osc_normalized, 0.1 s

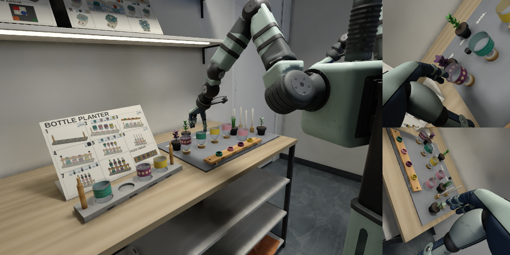R 388 -236 1132, 1 0 -100, 64 76 1, 81, tips 13 -10 103, 18 89 104, 3 90 105, -11 90 102. L 436 369 967, -2 2 -100, -92 -38 1, 76, tips 13 5 104, 20 -84 105, 5 -83 105, -8 -34 55. Base. Camera -389 629 1218, 93 -25 -28, -28 -96 -5

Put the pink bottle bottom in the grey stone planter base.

[0.001, -0.002, -0.001, 0.000, 0.000, 0.000, -1.00, 0.000, 0.000, 0.000, 0.000, 0.000, 0.000, 0.000, 0.000, 0.000, 0.000, 0.000, 0.000, 0.045, -0.142, -0.020, -0.003, 0.001, -0.054, -0.87, 0.000, 0.000, 0.000, 0.000, 0.000, 0.000, 0.000, 0.000, 0.000, 0.000, 0.000, 0.000, 0.000, 0.000, 0.000]
